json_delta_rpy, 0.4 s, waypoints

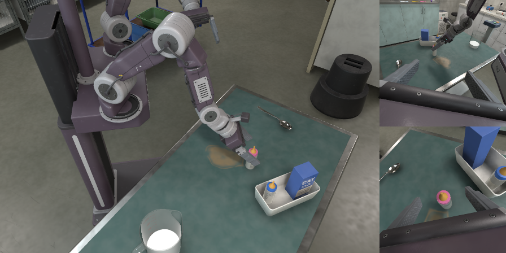R 497 -345 97, 63 -6 -77, -8 -100 0, 104. L 392 57 296, 11 -88 -46, -99 -7 -10, 110. Camera 169 -984 929, 11 68 -72, 99 -16 0

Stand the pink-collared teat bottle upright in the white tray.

{"right": {"position": {"x": 9.4, "y": -0.2, "z": -12.0}, "rotation": {"roll": 0.0, "pitch": 0.2, "yaw": -0.1}}, "left": {"position": {"x": -0.4, "y": -0.1, "z": 0.1}, "rotation": {"roll": -0.1, "pitch": -0.1, "yaw": 0.0}}}
